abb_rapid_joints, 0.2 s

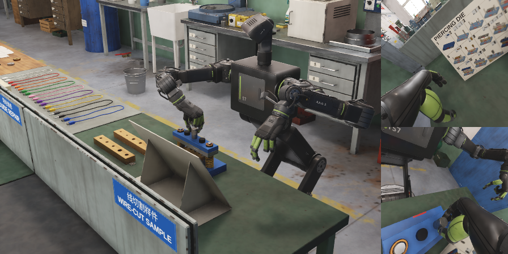R joints 91 19 -77 78 122 -88 -64, 438 5 168, 0 -1 -100, -59 81 -1, 9, tips 15 30 124, 15 64 125, 7 44 65, -10 41 57, -21 40 52. L joints 97 84 -74 114 81 -79 30, 439 396 209, 0 0 -100, -100 -1 0, 68, tips 15 -5 124, 24 -88 126, 6 -89 125, -10 -40 66, -21 -39 59. Torso joints 369. Base. Camera 1504 1344 939, -56 -72 -41, -78 63 -3
T_ROB_R: MoveAbsJ [91.2,19.3,-77.2,78.5,121.9,-87.6,-63.6], vmax, fine, tool0;
T_ROB_R: g_MoveTo 8.6;
T_ROB_R: Set_thumb [14.7,30.2,124.1];
T_ROB_R: Set_index [15.2,64.0,124.8];
T_ROB_R: Set_middle [6.8,43.7,64.9];
T_ROB_R: Set_ring [-9.5,41.3,57.3];
T_ROB_R: Set_little [-21.4,40.3,52.2];
T_ROB_L: MoveAbsJ [97.0,84.3,-73.7,113.7,81.4,-79.0,30.3], vmax, fine, tool0;
T_ROB_L: g_MoveTo 68.3;
T_ROB_L: Set_thumb [15.4,-5.3,124.1];
T_ROB_L: Set_index [23.6,-88.4,125.5];
T_ROB_L: Set_middle [6.1,-88.8,125.4];
T_ROB_L: Set_ring [-10.0,-40.0,66.0];
T_ROB_L: Set_little [-21.2,-39.2,59.5];
Set_torso [369.2];
Set_base [0.0,0.0,0.0];

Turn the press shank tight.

T_ROB_R: MoveAbsJ [91.7,24.6,-78.6,86.9,118.0,-77.1,-47.7], vmax, fine, tool0;
T_ROB_R: g_MoveTo 0.0;
T_ROB_R: Set_thumb [19.8,67.4,106.1];
T_ROB_R: Set_index [22.5,28.7,107.0];
T_ROB_R: Set_middle [6.8,44.2,63.2];
T_ROB_R: Set_ring [-10.5,42.2,56.4];
T_ROB_R: Set_little [-21.1,40.3,52.1];
T_ROB_L: MoveAbsJ [96.6,84.5,-74.0,113.9,81.2,-78.5,30.4], vmax, fine, tool0;
T_ROB_L: g_MoveTo 67.9;
T_ROB_L: Set_thumb [15.4,-4.7,124.0];
T_ROB_L: Set_index [23.5,-89.0,125.4];
T_ROB_L: Set_middle [6.1,-88.6,125.4];
T_ROB_L: Set_ring [-10.1,-40.1,65.6];
T_ROB_L: Set_little [-21.3,-39.3,59.5];
Set_torso [372.1];
Set_base [0.0,0.1,0.0];
